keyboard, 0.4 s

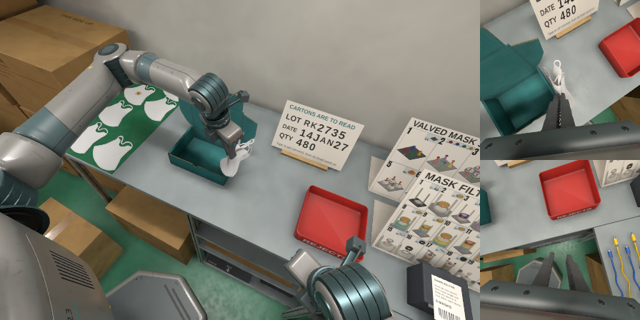R 184 590 98, 6 97 24, 69 14 -71, 31. L 11 577 456, 23 97 11, 66 -7 -75, 3. Base. Camera 750, 6 80 60, 100 -7 0

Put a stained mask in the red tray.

L> d91 f2 s42 i2 e9 l2 z2
